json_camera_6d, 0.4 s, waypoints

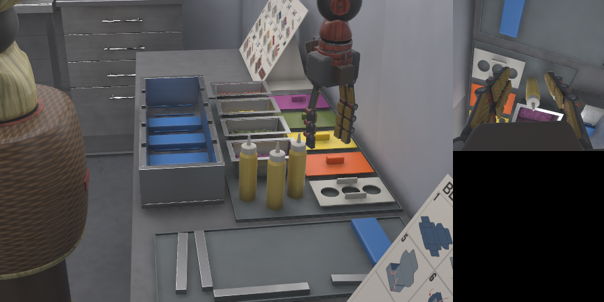R 207 -33 1233, 0 88 47, -90 20 -39, 66. Base. Camera 749, 1 -88 -47
{"arm": {"position": [0.207, -0.033, 1.233], "rotation": [0.435, 0.426, -0.793, -0.900, 0.202, -0.386], "gripper": 0.066}, "base": [0.000, 0.000, 0.000]}

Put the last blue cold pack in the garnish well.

{"arm": {"position": [0.283, 0.050, 1.175], "rotation": [0.186, 0.461, -0.868, -0.983, 0.089, -0.163], "gripper": 0.066}, "base": [0.000, 0.000, 0.000]}
